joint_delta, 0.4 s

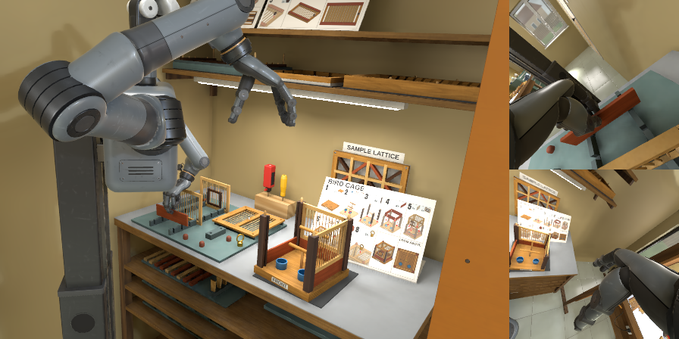R joints 99 139 -52 139 -58 82 -149, 301 -241 1441, 0 0 -100, 100 0 0, 96, tips 17 -13 122, 29 106 123, 6 107 125, -18 107 121. L joints -21 95 -36 100 115 -68 -154, 130 523 918, -4 -3 -100, 76 64 -5, 1, tips 17 -39 123, 24 -56 125, 6 -56 124, -13 -36 61. Torso joints 857. Camera 94 -1092 1588, 22 93 -29, 98 -21 6

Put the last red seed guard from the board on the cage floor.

R500500501500500500500500t500500500i500500500m500500500r500500500 L517578545612554492586499t506471485i499518492m500515492r500500500
